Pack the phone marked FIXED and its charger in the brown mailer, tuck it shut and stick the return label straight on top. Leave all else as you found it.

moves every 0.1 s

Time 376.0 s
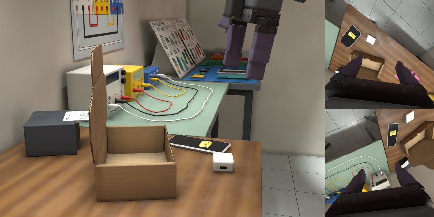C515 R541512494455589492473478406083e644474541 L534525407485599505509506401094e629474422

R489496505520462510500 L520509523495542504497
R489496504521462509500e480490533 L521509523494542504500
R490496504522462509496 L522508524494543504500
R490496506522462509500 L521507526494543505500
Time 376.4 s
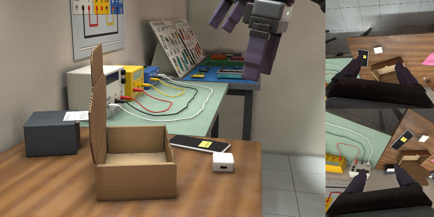C515 R537511496448585493525507403079e635469557 L543529417483598506452497412091e640473419

R490496505522463508500 L520507526494543506500
R490495504523463507500 L521506526493543506500
R490495504523463507496 L520505527493542506500
R490496505523463506500 L520504529494542507500
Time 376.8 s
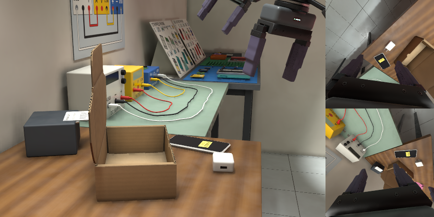C515 R532509498442581490573545448075e624460569 L553532431478597508407481469091e647470398

R490496506524463506500 L521503531494542507500
R490495505523463506500 L521503532493542508500
R491495506523463505496 L520502534493542510500
R491496506523463505500 L521502533492542510500e453482458
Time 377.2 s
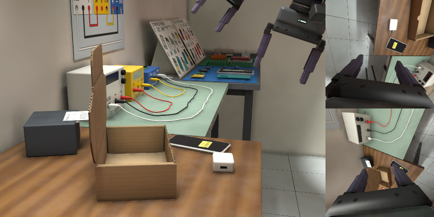C515 R528507501442580486579560514071e613450577 L563533446472595514412469535091e633462370

R492496505521463505500 L521501533492541511500e455487477
R493496506520463504500 L521499536492540512497e457493490
R492496506521461504500 L521498537491540513500e465500503
R493495506520460505496 L521497538491540514500e471507514
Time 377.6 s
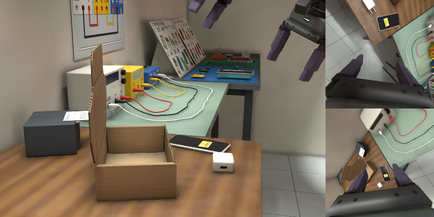C515 R524505503446582479548550572067e604438582 L573532462465591521456464583089e615459365

R494496507518461505500 L522496541491539515500e468509522
R494496506516460505500 L522495542490539516500e462510531
R492494505515458505500 L521494543489538518500e461511540
R493495507514457506495 L522493544489537519500e466512549
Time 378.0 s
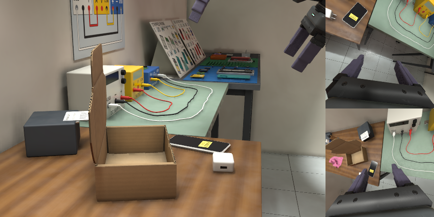C515 R522503505455584470497532595067e598426585 L581530478458586529511473596088e599463378

R494495507512456507500 L522491545489535520500e473511555
R495495507510456507500 L519491541490530519500
R495494506507455508500 L515493533492523516500
R495494506504453509495 L510495521495515510500
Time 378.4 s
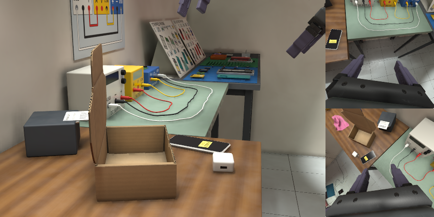C515 R519501509470585457434514574062e593416585 L590526496450578539558496582088e590467401

R496494506501453510500 L505497510498506504500
R496493505498457510500 L501499502499501501500
R498495505497466508500
R499496504497478505500
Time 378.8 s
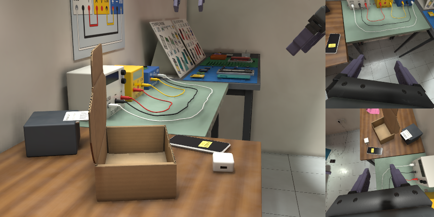C515 R517498512492581443401501516057e587409580 L591526499450577540562500578088e590468404

R499498502498490502500
R500500500
hold
hold
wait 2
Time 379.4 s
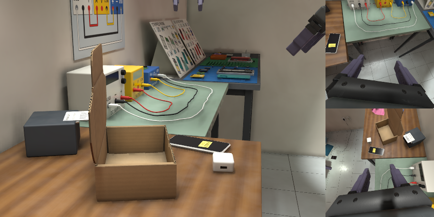C515 R517498512494581441401500511057e585408579 L591526499450577540562500578088e590468404

B504504502
B512511506
B521519510
B529526514
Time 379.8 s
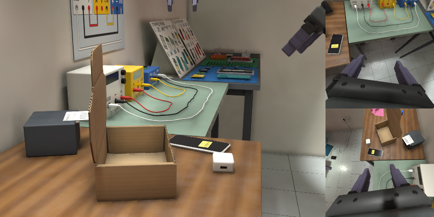C515 R511498506495581441400500509057e578408575 L585526495449577539561500579088e585468400

B536532517
L499500499 B541537520
B544541522
B545542523
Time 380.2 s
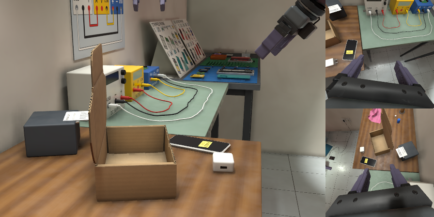C515 R488498487498581441400500503057e550408559 L562526479447577536556500583088e569468385

B545542522
B544540521
B541537520
B535532518
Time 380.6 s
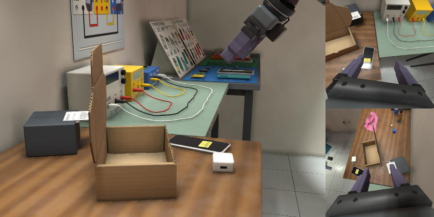C515 R466498466502581441400500497057e521408539 L541526463445577533551500586088e551468367

B528526514
B521519510
B512511506
hold
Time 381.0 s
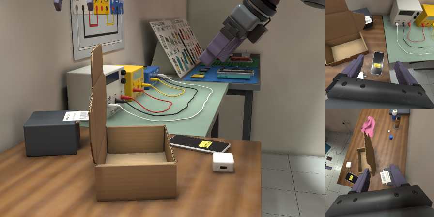C515 R452498450504581441400500493057e507408529 L527525450443577530547500588088e543468357

hold
hold
hold
hold
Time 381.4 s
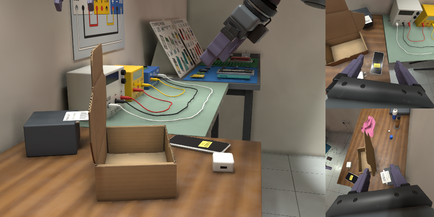C515 R453498451504581441400500493057e508408529 L527526451443577530547500588088e543468358

hold
hold
R500503500 L500503500
R500509500e500509500 L500509500e500509500
R500517500e500517500 L500517500e500518500
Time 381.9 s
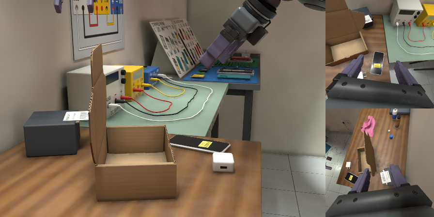C515 R452500451504581441400500493057e508410529 L527528451443577530547500588088e543469357

R501523500e500522500 L501523500e500522499
R500524500e500523499 L500525500e501521499
R500523500e500522499 L500523499e501520499
R500521500e500521499 L500521500e500520499
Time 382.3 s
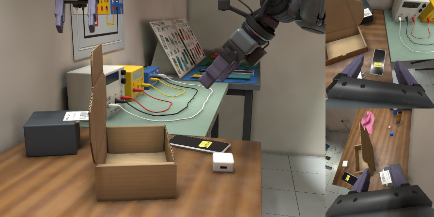C515 R453510451504581441400500493057e508420528 L527538451443577530547500588088e544478357

R500520500e500520500 L500519500e500520500
R500520500e500520500 L500519500e500520500
R500518500e500519500 L500519500e500520500
R500513500e500516502 L500514500e498520501
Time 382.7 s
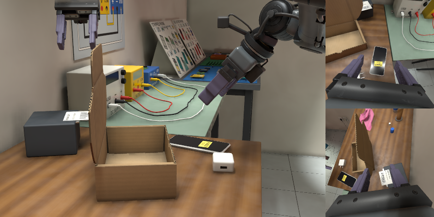C515 R453519451504581441400500493057e508429528 L527547451443577530547500588088e544487357

R499506500e500509502 L500506500e498512502
hold
hold
hold
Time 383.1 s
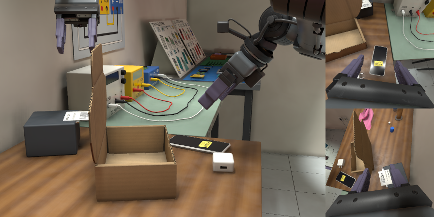C515 R452521451504581441400500493057e508431529 L527548451443577530547500588088e543490358

R501501500
R501502500 L500502500
R501512501 L496511503
R501525501 L492523506
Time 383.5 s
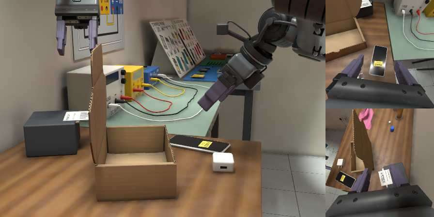C515 R453523451504581441400500493057e508432528 L526551452443577530547500588088e544491357

R502536502 L490532507
R502540502 L489537508
R503538502 L489536509501501500500
R502530502 L490533508
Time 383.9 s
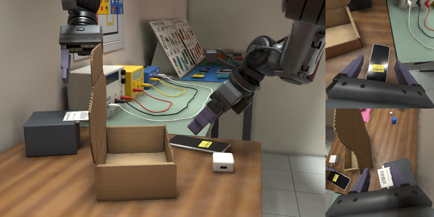C515 R454537452505581441400501493057e508441522 L522564455443577530547501588088e547492359

R501518501 L491527506
L494520504
L498511502
L499504500
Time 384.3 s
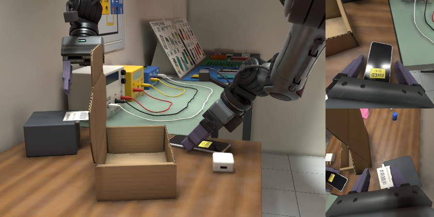C515 R454544452504581441400500493057e508444520 L519575457443576531548500588088e549493363

hold
L500500500500501500467
hold
hold
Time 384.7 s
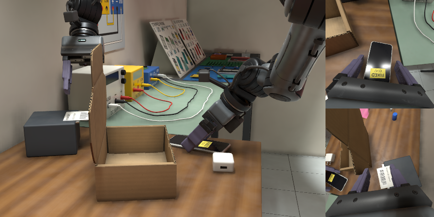C515 R454544452504581441400500493057e508444520 L519575457444576531548500588088e549493363

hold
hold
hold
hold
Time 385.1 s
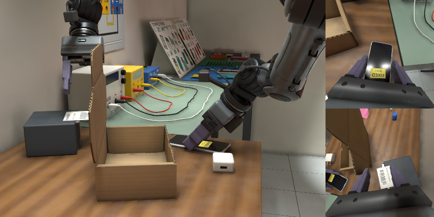C515 R454544452504581441400500493057e508444520 L519575457444576531548500587070e549493363

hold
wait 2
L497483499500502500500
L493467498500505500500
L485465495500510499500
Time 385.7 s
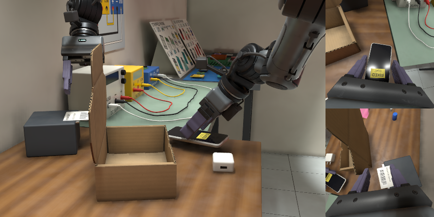C515 R454544452504581441400500493057e508444521 L517566457446577535553500584070e546492358

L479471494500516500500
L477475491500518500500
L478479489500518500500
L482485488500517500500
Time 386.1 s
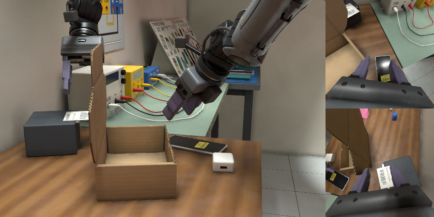C515 R454544452504581441400500493057e508444521 L507555452456576547574501567055e537483343

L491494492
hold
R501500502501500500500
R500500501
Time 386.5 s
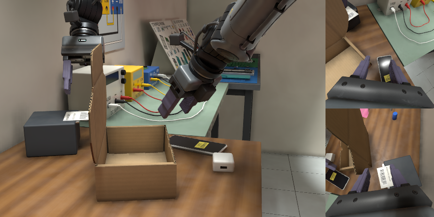C515 R454544452504581442400500493057e508444521 L506555451459576549577500564055e535481339

hold
L500500500
hold
L506501500500497500510
L518502500500491500500
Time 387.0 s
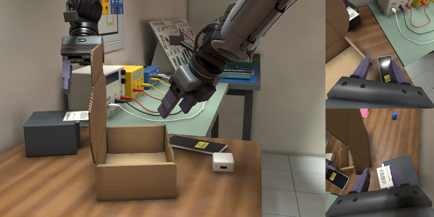C515 R454544452504581442400500493057e508444520 L506555451458576549576500565055e536481339

L530503500500486500522
L535503499500483500500
L533503499500483500513
L530504498500485500500
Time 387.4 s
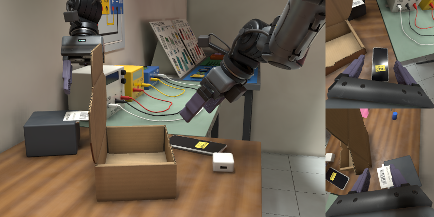C515 R454544452504581442400500493057e508444520 L521556451448577538559499581087e543488347

L522503498500489501500
L511501499
L502500500499498500500
hold
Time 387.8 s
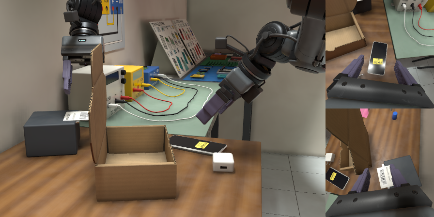C515 R454544452504581442400500493057e508444520 L526556450445577532550500586087e546491353

hold
L492513504
L484525508
L480530510
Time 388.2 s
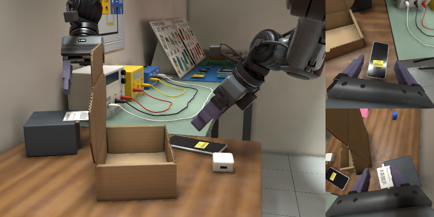C515 R454544452504581442400500493057e508444520 L524561451444577532550500587087e547491355

L481532510
L487528508
L492521504
L497512501
